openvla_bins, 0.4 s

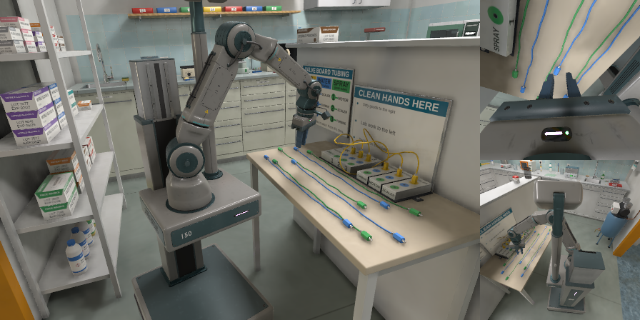R 246 -68 1163, -4 87 49, -65 35 -67, 24. Base. Camera 1193, -5 -93 -37

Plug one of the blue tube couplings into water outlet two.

124 145 133 186 153 187 55 128 128 128
